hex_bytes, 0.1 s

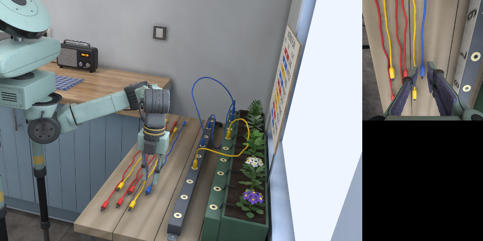R -37 578 884, 0 100 0, 98 0 -19, 22. Base. Camera 628, 4 40 92, 100 -10 0

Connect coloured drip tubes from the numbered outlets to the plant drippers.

7FE7FF81C8037FF819DA9800800800
